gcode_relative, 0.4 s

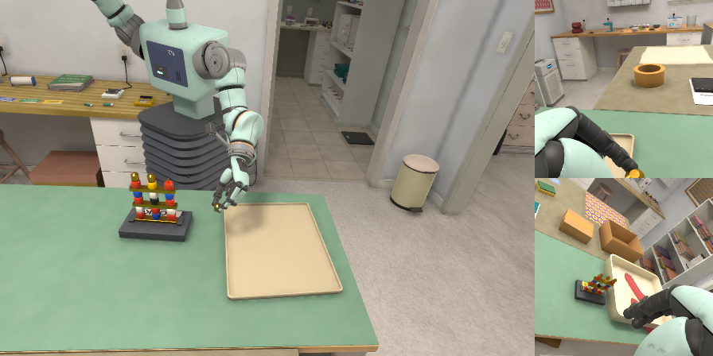R 405 4 474, 0 0 -100, 100 0 0, 81, tips 13 -10 103, 18 89 104, 3 90 105. L 465 569 112, 61 -21 -77, -34 -94 -1, 4, tips 13 -27 104, 14 -50 106, 5 -37 55. Base. Camera 882 936 536, -73 -44 -53, -56 82 9

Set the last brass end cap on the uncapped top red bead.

T2 G91 G1 X-0.6 Y-75.8 Z46.2 A-0.2 B0.0 C13.5 S0.0
